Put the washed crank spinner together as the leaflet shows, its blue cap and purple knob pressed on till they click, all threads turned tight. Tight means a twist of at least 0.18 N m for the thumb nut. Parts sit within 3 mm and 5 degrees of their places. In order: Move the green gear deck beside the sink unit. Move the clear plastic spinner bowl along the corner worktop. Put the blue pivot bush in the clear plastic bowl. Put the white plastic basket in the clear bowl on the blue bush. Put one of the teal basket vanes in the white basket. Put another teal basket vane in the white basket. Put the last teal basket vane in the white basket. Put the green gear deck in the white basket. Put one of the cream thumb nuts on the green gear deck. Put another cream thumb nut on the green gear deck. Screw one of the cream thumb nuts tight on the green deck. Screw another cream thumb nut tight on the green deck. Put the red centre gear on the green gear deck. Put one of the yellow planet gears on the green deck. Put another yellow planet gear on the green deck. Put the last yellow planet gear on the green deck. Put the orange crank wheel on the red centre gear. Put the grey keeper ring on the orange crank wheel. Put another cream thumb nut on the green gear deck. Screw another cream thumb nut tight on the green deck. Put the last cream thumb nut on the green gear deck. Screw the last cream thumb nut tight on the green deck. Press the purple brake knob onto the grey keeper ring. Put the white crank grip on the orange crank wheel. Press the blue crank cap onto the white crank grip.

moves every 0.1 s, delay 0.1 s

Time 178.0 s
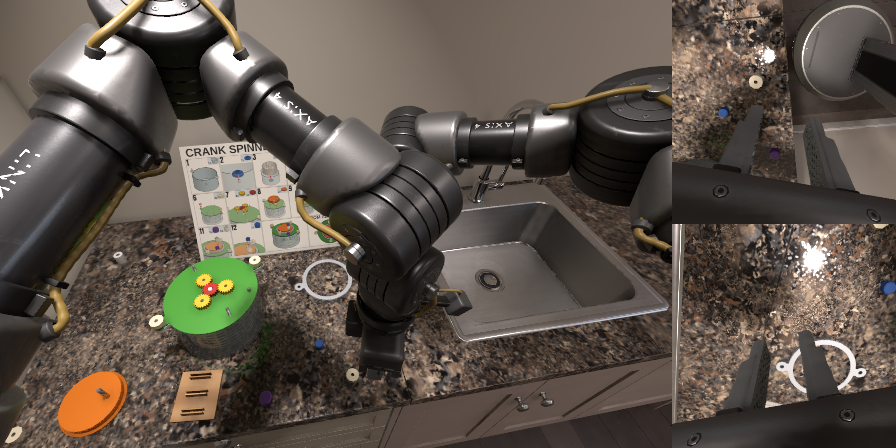C544 R524633349500600500423500437026e572542318 L514621299500600500485500401036e466522323

B500500568
B500500573
L499500499 B500500578
R499500499 B500500579
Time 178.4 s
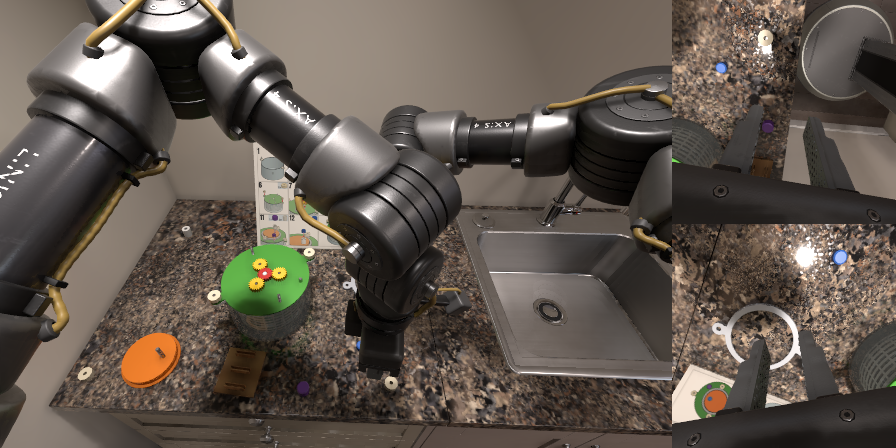C544 R524633349500600500423500437026e571541318 L514620299500600500485500401036e466522323

B500500582
B500500583
B500500581
B500500582
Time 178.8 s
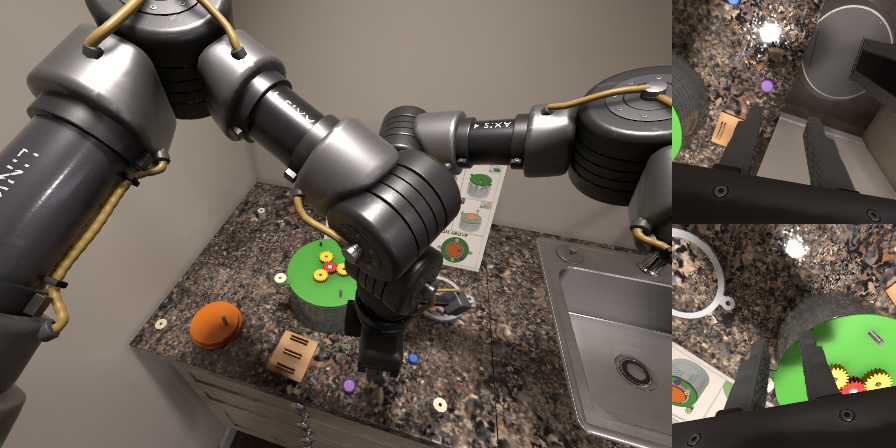C544 R524633349500600500423500437026e572542318 L514620299500600500485500401036e466522323

B500500581
B500500578
B500500574
B500500569
